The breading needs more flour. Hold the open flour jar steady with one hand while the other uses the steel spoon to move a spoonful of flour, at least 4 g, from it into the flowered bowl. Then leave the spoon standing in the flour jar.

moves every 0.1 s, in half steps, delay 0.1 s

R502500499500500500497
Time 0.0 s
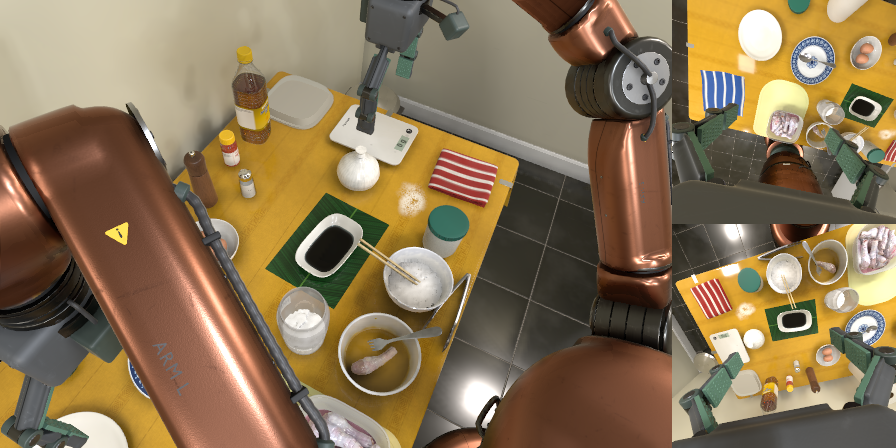C556 R523618388500600500454500411138e598594373 L451616283500600500546500589138e512592232

R496504497498502501500 L503504501501502502500
R490510494497506499489 L506510504504504503500
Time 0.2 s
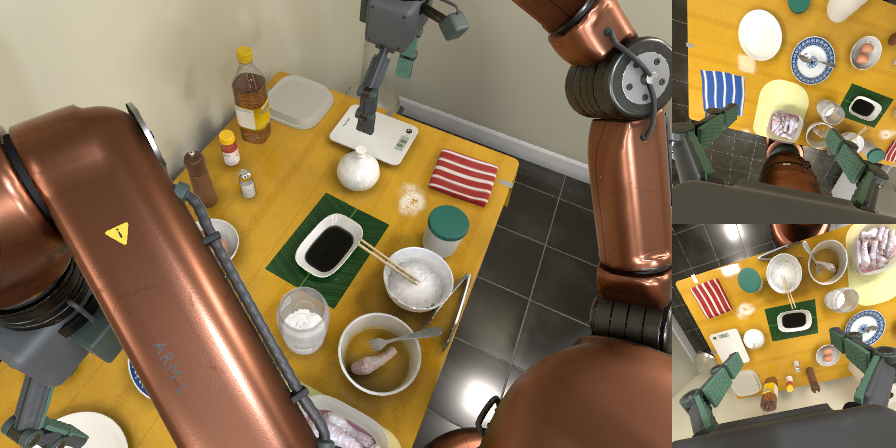C556 R523618388500600500454500411136e598594373 L451616283500600500546500589138e512592232

R477524489492512497500 L512524507509510505500e494488427
R462542480487520495483e460528514 L521540512515518508500e488488391
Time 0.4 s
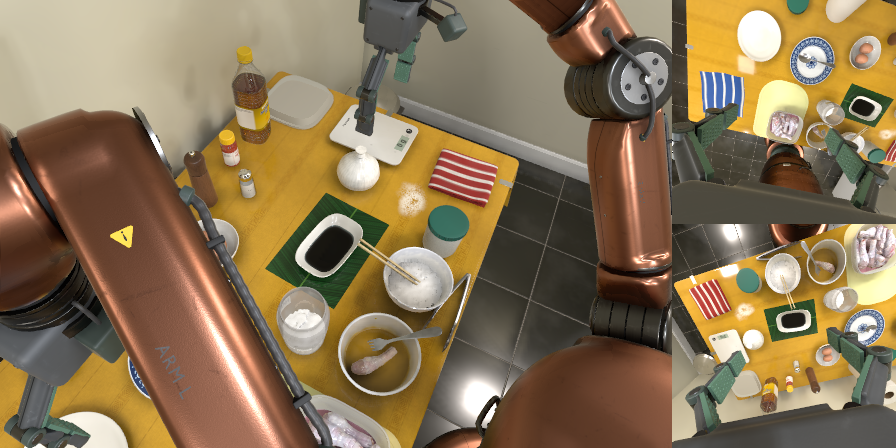C556 R522619387500600499453499412128e598594373 L452617283499600501547500588138e512591231

R443560474481530493500 L530558517521526512500e477500358
R428576465477538493480 L540574523527532514500e468516343
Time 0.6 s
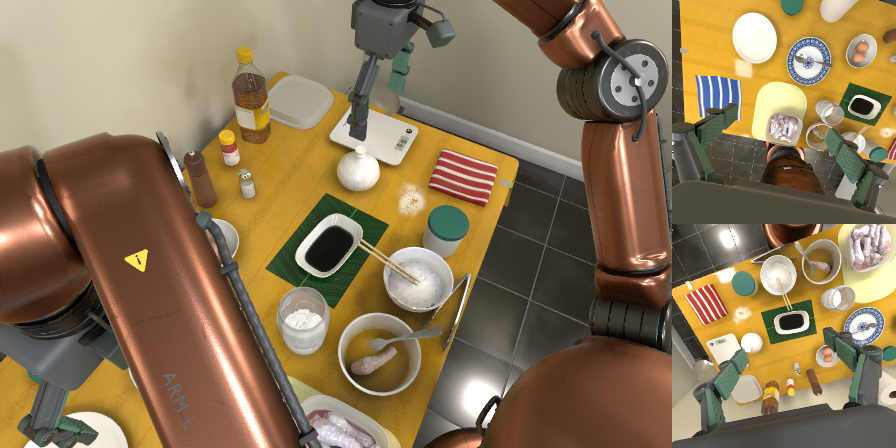C556 R519622386501600496448497415120e596595373 L453620284497600504551498586138e511590225

R420584462474542492500 L546582527532536516500e457538343
R417588460472544493484 L549586528535538517500e451556353
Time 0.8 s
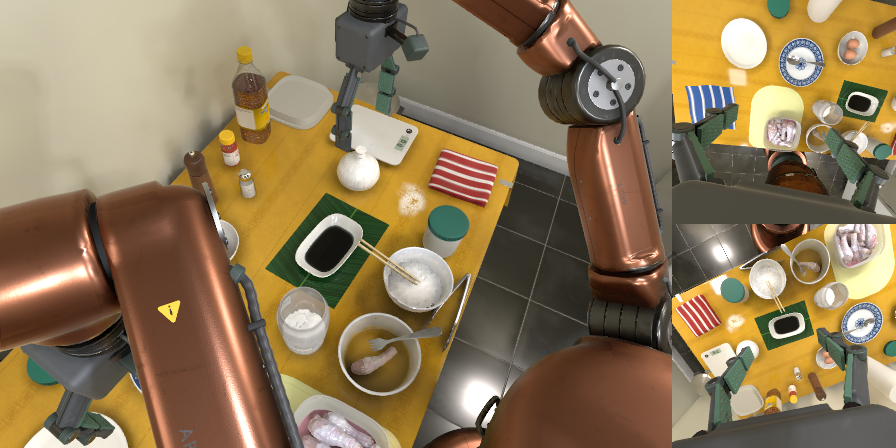C556 R514628383503599489440493421104e591598375 L456626286494599511558495581138e509591213

R415590460472544493500 L551586529535538517500e455566367
R415592460470546492480 L551588529535538517500e464564382
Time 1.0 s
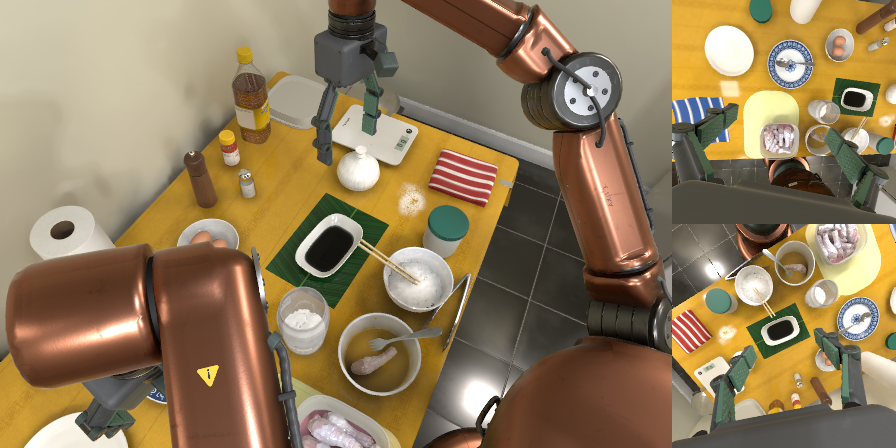C556 R507635380503598482430489429096e586602376 L459633288491598520566491574138e506594202

R415592460470546492500 L552588531535538517500e476558394
R415590460470546492484 L551588529535540517500
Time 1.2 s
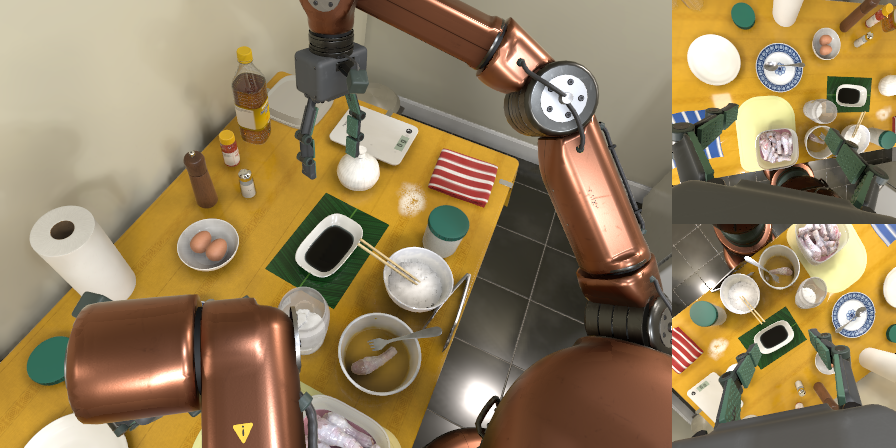C556 R501642377503597474422486439081e581606376 L463640290488595529574489567138e503599193

R415590460472546493500 L549590530535540517500
R414592459472546493483 L549590530535540517500
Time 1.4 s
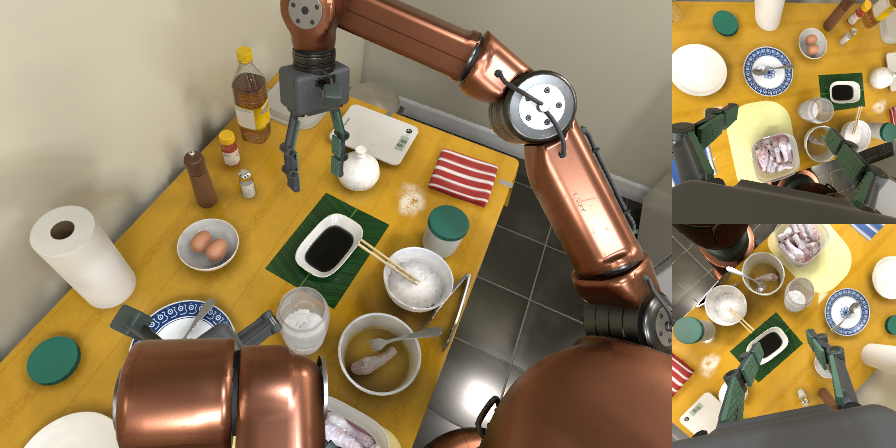C556 R494649374502594466415484450073e576611377 L467646293487591539581487557138e501603185

R412592460472546493500 L549592530535538517500
R412592460471546494488 L551590529533538518500e491556434
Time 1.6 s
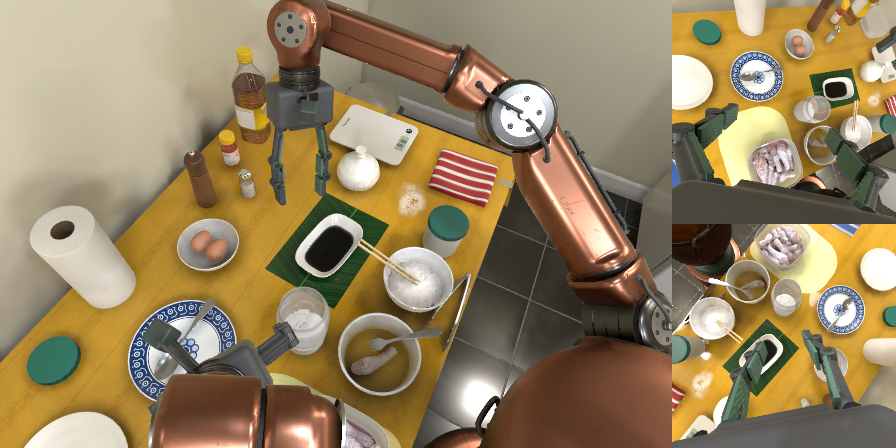C556 R488656371500592460409483462060e572616378 L470653295487587548587487548138e500607179

R413590461471546494500 L551590529533538518500e491554443
R413590461471546494488 L550592532533538518500e490552451
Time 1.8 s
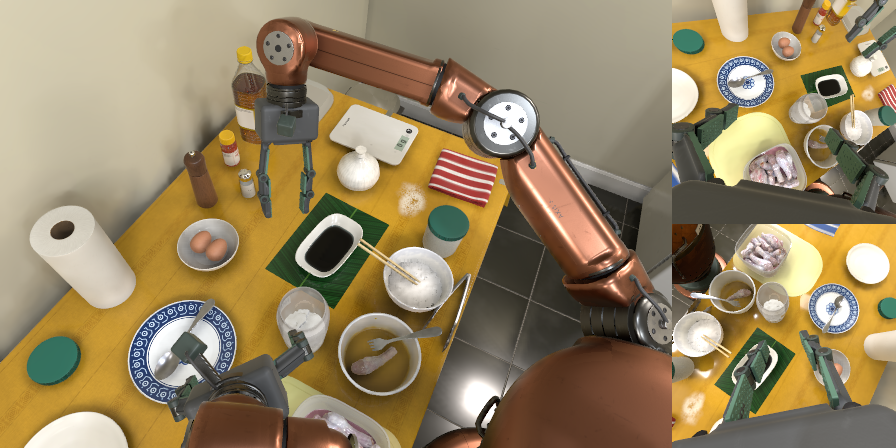C556 R481663368497588453405483474053e568621379 L474660297488582556592487538138e499612174

R413590461471546494500 L549594534532538516500e486550465
R413592461472546493490 L547596540532536516500
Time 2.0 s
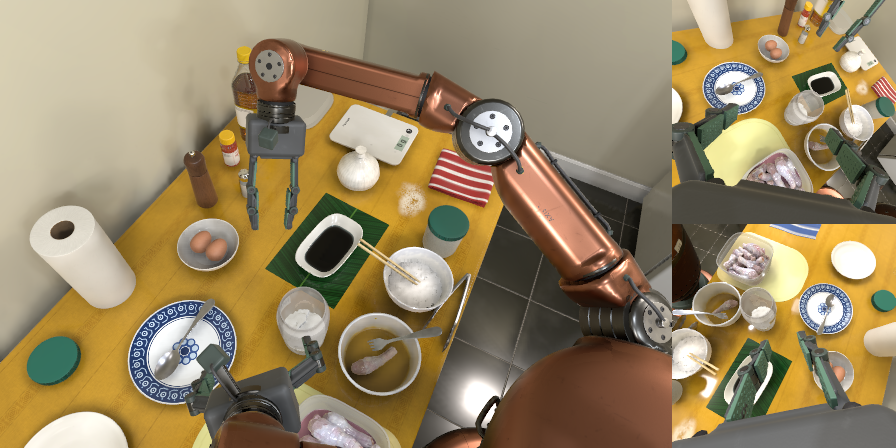C556 R474670365492585447402483487045e565626380 L478667300490577564596489527138e499615170

R413592461472546493500 L546598545529534515500
R414592463472546493496 L544598552527532514500
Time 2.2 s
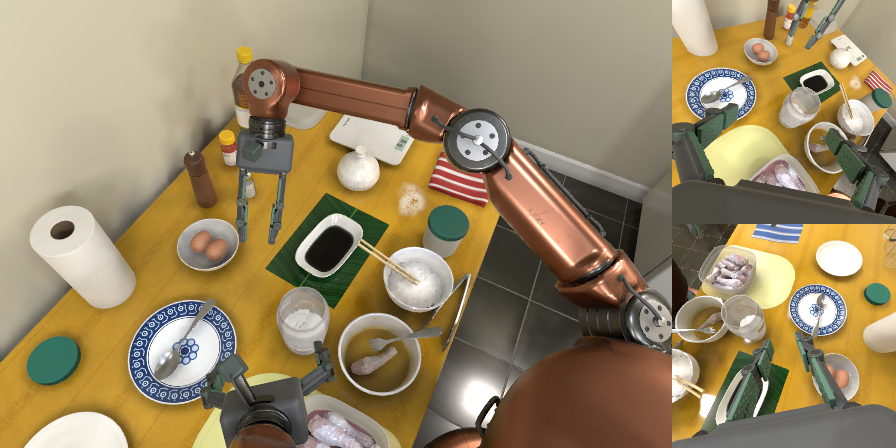C556 R468677362488581442401485500038e562632380 L481674303493571570598492517138e497619168

R416594462473544495500e473564504 L543596555524530513500
R419596465475540494500 L540588552523526511500
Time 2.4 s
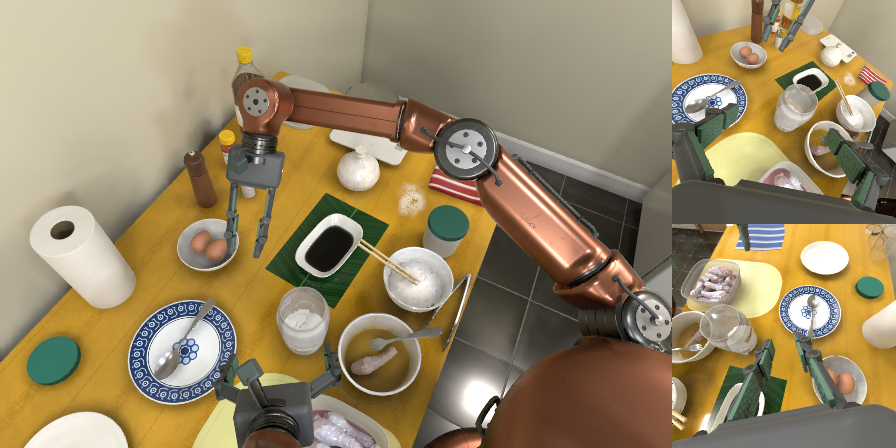C556 R461684359483577438402488513036e559637380 L484682307497566575599495509138e495623168

R422598466478538495500 L533574542519522508500
R426600469478536495500 L525556530513516505500
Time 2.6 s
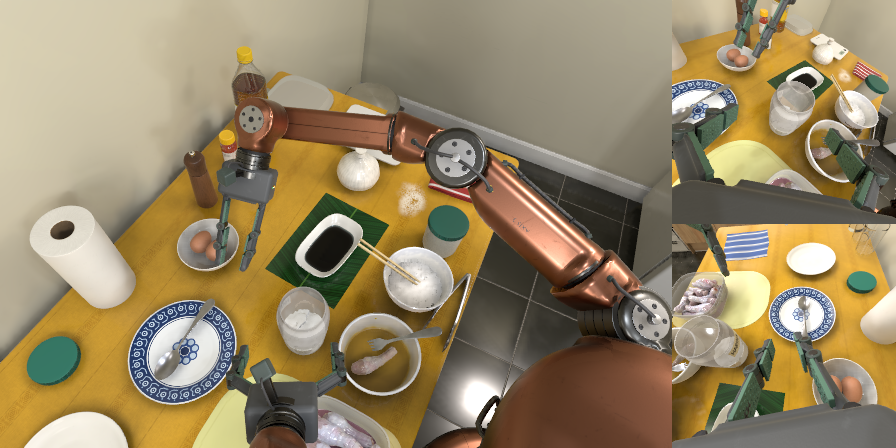C556 R455692356477573435403491524036e557642380 L487688311500562579600498502138e491627171

R429596472480534496500 L516536519508510503500
R437588474483530497500
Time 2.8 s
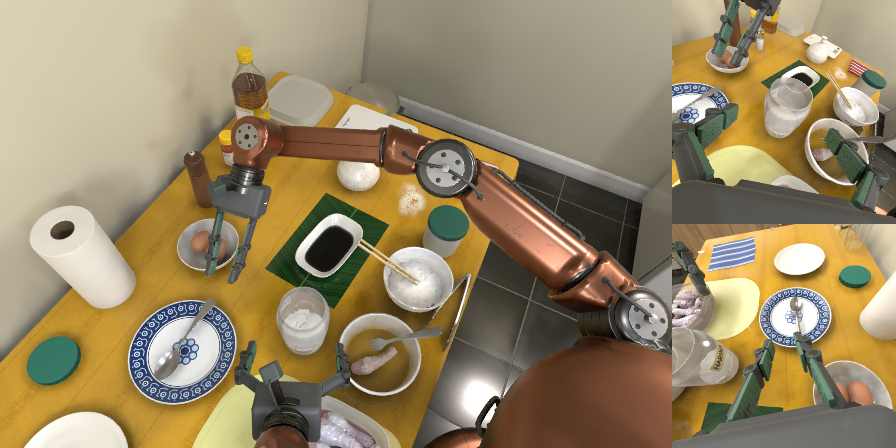C556 R449699353473570434406495533036e554648379 L489692313503559581600499497138e488632172

R448572478486524498500 L503508505503502501500
R461552483490518498500
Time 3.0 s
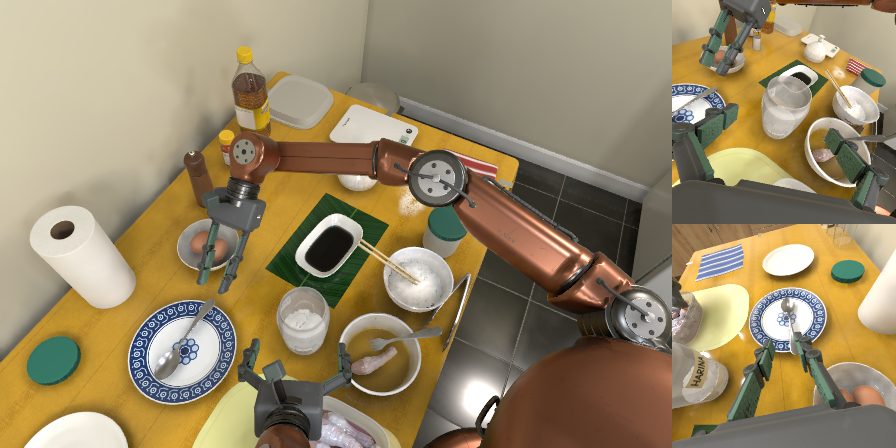C556 R444706352468567433409498541036e552654378 L490694314503558581600500496138e487634173

R475532490494512501500
hold
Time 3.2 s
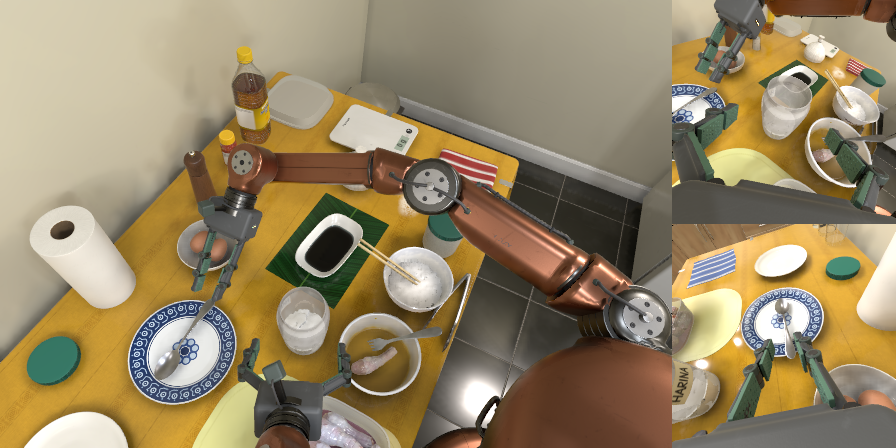C556 R441710350466565432411500545036e551658377 L490694314503558582600500496138e487635173

hold
R500502500500502500500
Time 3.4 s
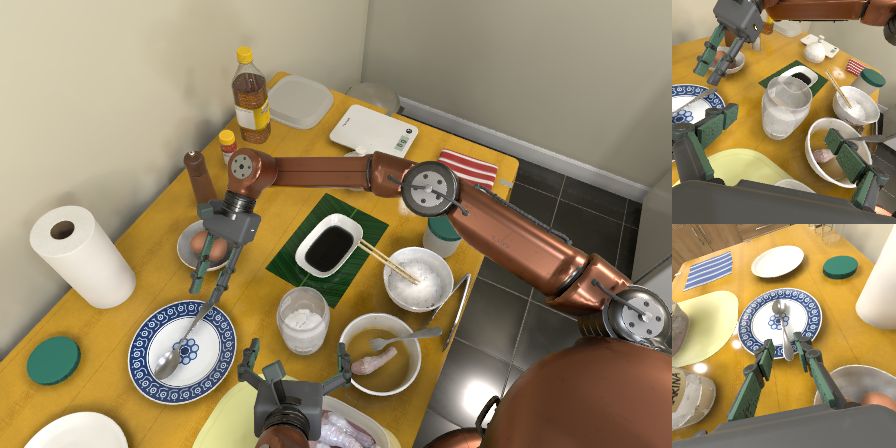C556 R440712350464564432411500546036e550660377 L490694314503558582600500496138e486635173

hold
hold
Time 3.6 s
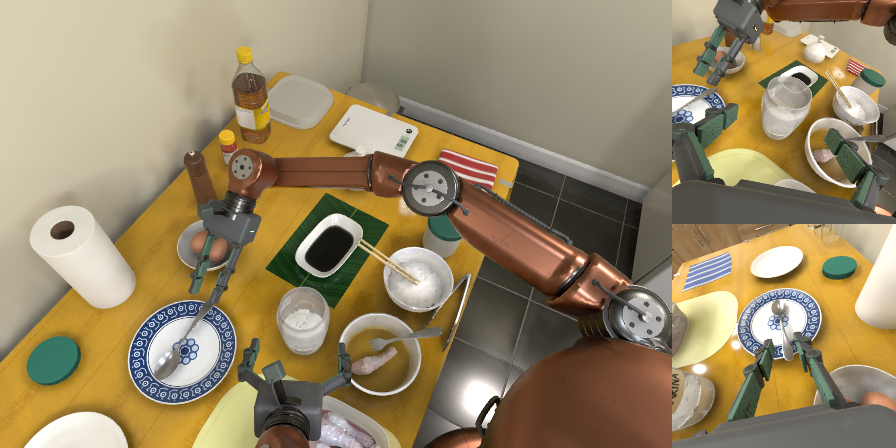C556 R440712350464564432412500547036e550660377 L490694314503558582600500496138e486635173

R500500500 L501502502
R498506496 L502510514
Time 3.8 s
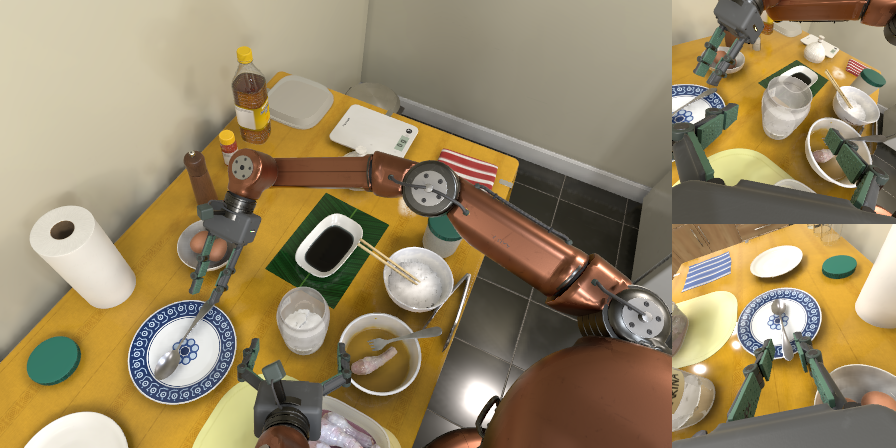C556 R440712350464564432412500547036e550660377 L490694314503558582600500496138e486635173

R498516490500500500496 L503520530
R494532483 L505538553
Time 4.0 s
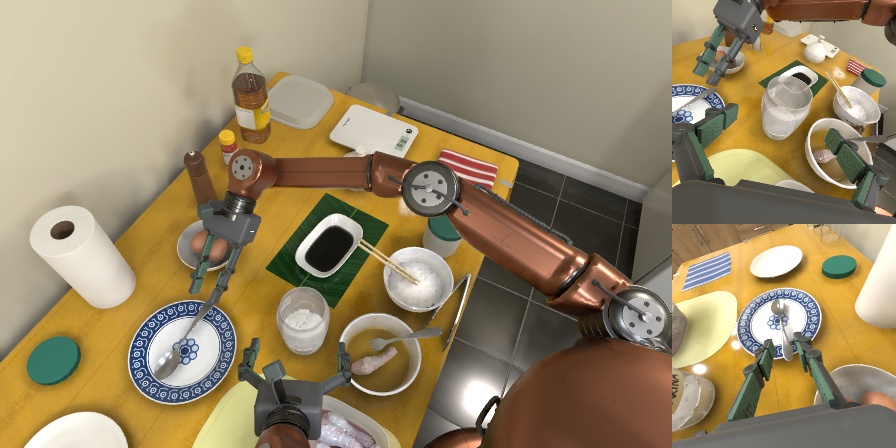C556 R440712350464564433412500547036e550660377 L490695315503558582600500496138e486635173

R492544479500500500496e491516491 L506550570500500500494
R493546481 L505556577
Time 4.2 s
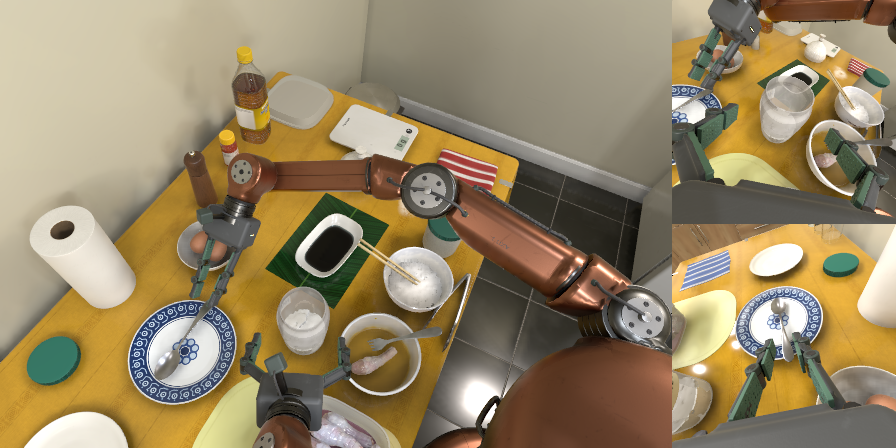C556 R440715348464564432412500547031e550661377 L490698319504558581600500496138e484638177

R495542485 L506552574502500499491
R498530490 L504540560
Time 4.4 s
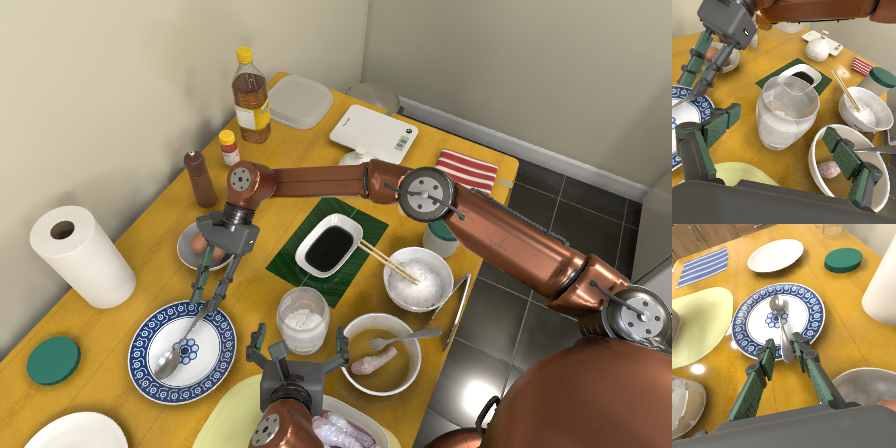C556 R439719347464564432412500547031e549663376 L491702325504558581600500496131e480642183

R498520496 L503530545
L501518526
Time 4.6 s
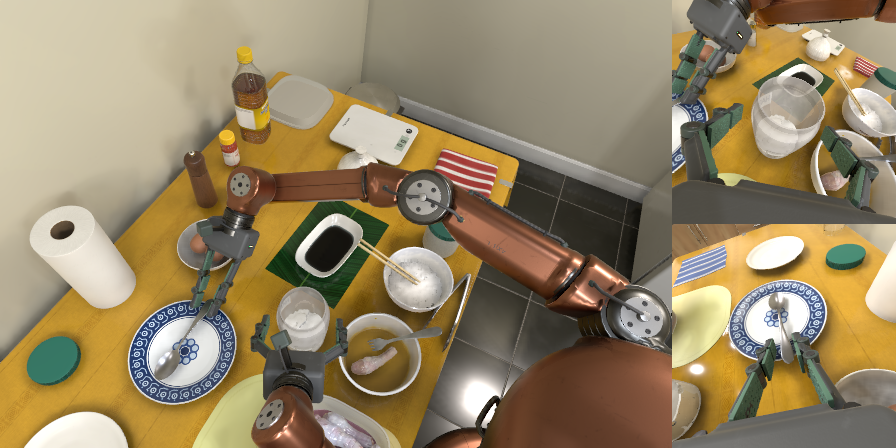C556 R439721346464564432412500547031e549664375 L491706330504558582600500496128e477647189

R500504500
hold
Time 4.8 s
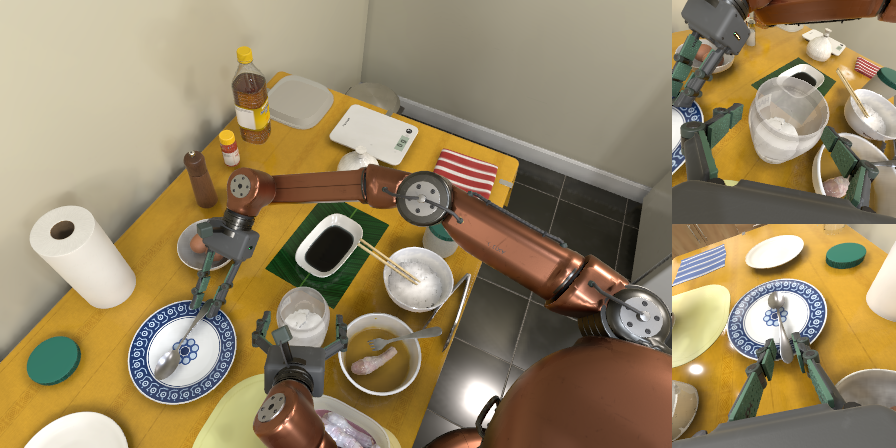C556 R439722346464564432412500547031e549665375 L491707332504558582600499496128e476650191

hold
hold
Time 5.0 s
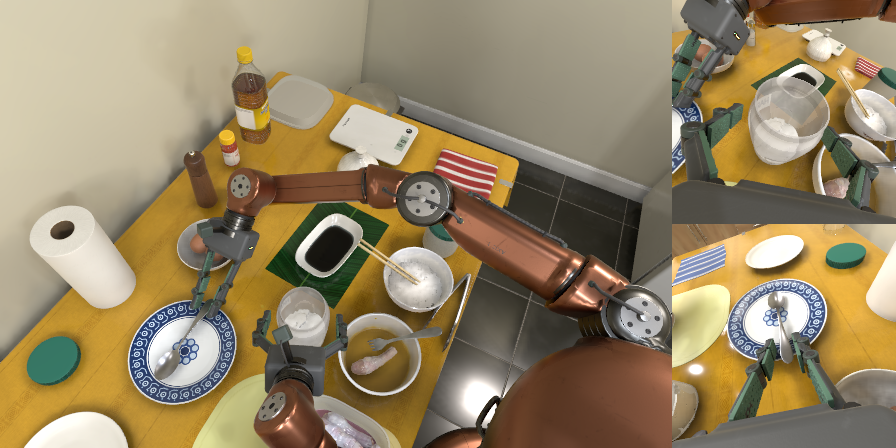C556 R439722346464564432412500547031e549665375 L491707332504557582600500496128e476650192

R502502499500500500469 L500500500500500500464
hold
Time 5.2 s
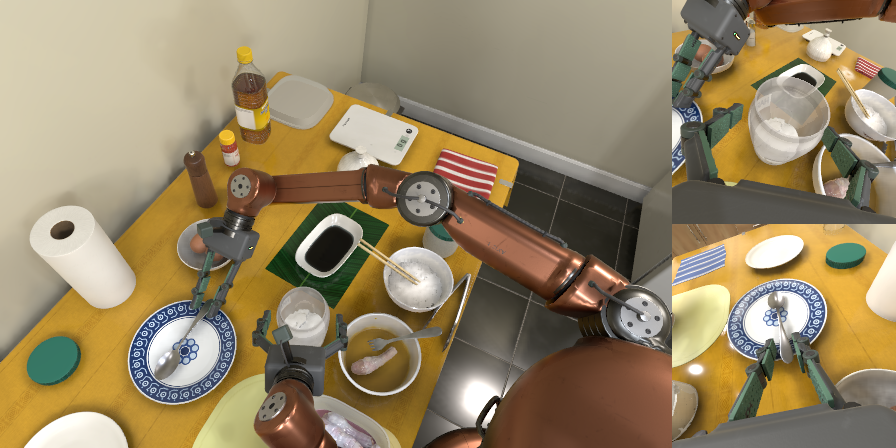C556 R439722346464564432412500547031e549665375 L491707332504557582600500496128e476651192

hold
hold
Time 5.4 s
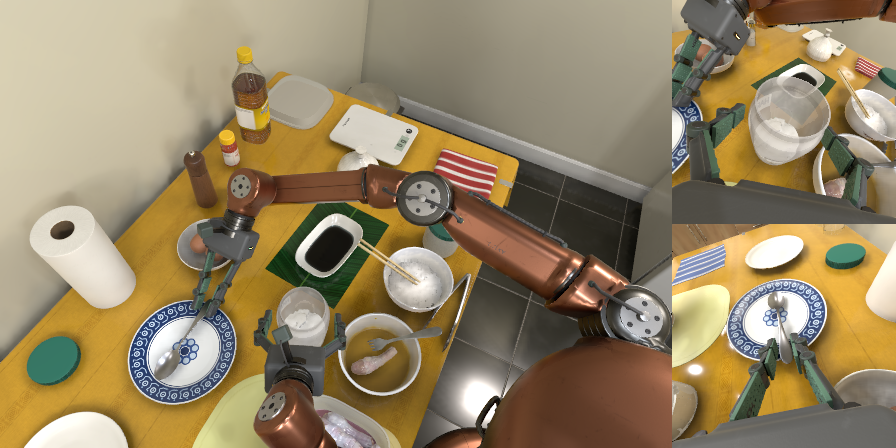C556 R439722346464564432412500547020e549665375 L491707332504557582600499496119e476651192

hold
hold
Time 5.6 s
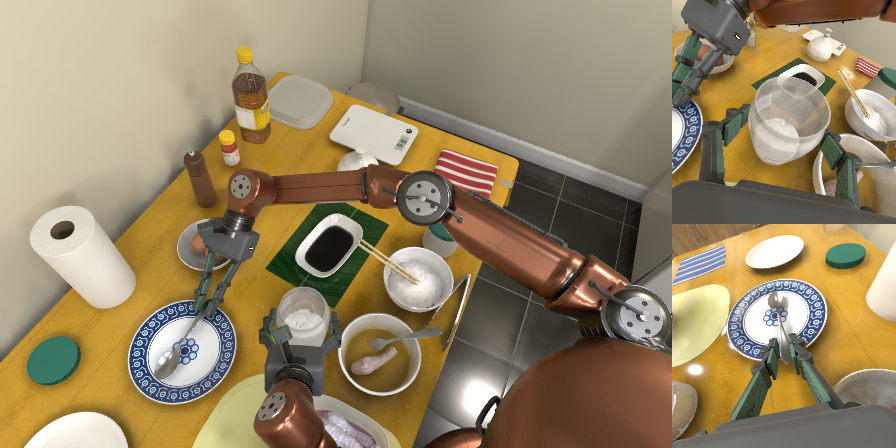C556 R439722346464564432412500547019e549665376 L491707332504557582600500496102e476651192

hold
hold
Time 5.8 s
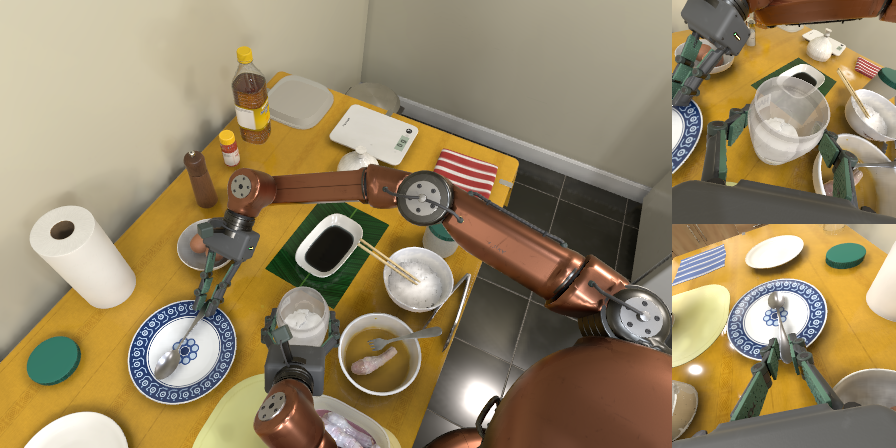C556 R439722346464564432412500547018e549665376 L491707332504557582600500496099e476651192

hold
hold
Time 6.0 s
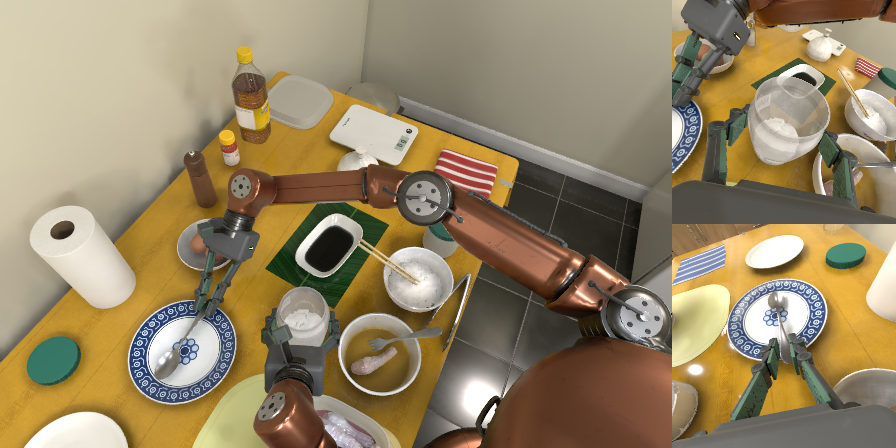C556 R439722346464564432412500547018e549665376 L491707332504557582600499496099e476651192

R501490502
R505480506
